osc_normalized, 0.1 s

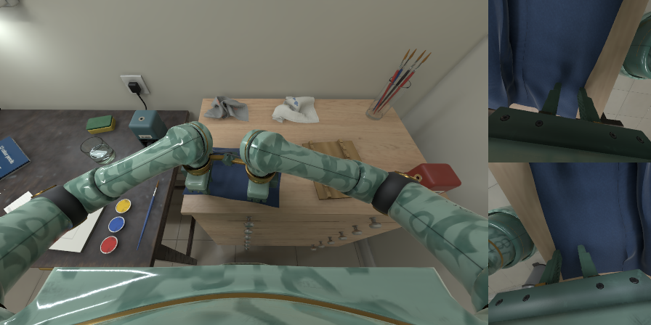R 350 -38 839, -1 0 -100, 99 -14 -1, 31. L 374 111 837, 0 0 -100, -100 8 0, 31. Base. Head 0 58. Camera 143 0 1339, 53 0 -85, 0 -100 0

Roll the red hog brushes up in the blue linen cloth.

[0.001, 0.000, -0.010, 0.000, 0.000, 0.000, 0.44, -0.004, -0.002, -0.010, 0.000, 0.000, 0.000, 0.44, 0.000, 0.000, 0.000, 0.000, 0.000]
